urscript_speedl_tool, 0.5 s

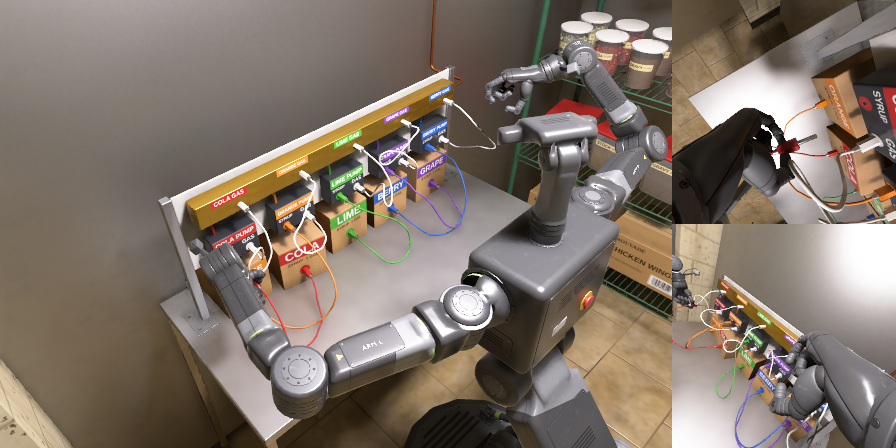R 386 647 1210, -46 88 -12, -86 -41 30, 18, tips 17 24 106, 17 70 107, 7 43 74, -10 40 66, -21 39 59. L -237 892 844, 48 51 72, 42 -85 33, 3, tips 18 -34 106, 20 -59 108, 7 -45 63, -10 -43 56, -22 -41 51. Base. Camera 1103, -4 64 77, 100 6 0

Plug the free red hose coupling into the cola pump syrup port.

speedl(in_tool([-0.002, 0.001, 0.001, 0.00, 0.00, 0.00]), a=5) # right
rq_move(207) # right
set_thumb([0.000, 0.000, 0.000]) # right
set_index([0.000, 0.000, 0.000]) # right
set_middle([0.000, 0.000, 0.000]) # right
set_ring([0.000, 0.000, 0.000]) # right
set_little([0.000, 0.000, 0.000]) # right
speedl(in_tool([0.086, -0.018, 0.015, 0.00, 0.00, 0.00]), a=5) # left
rq_move(255) # left
set_thumb([-0.002, 0.013, 0.008]) # left
set_index([-0.002, -0.009, 0.010]) # left
set_middle([0.000, 0.000, 0.000]) # left
set_ring([0.000, 0.000, 0.000]) # left
set_little([0.000, 0.000, 0.000]) # left
set_base([0.000, 0.000, 0.000])
